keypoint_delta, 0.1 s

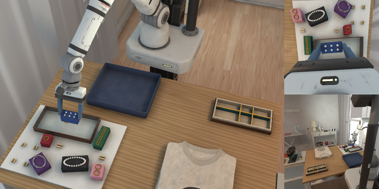R -289 1112 873, -12 93 -35, -97 -4 23, 72. Base. Camera 1248, 0 75 66, 100 0 0

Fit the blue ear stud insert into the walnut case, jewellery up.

R568501507494500503505501501 B500500500
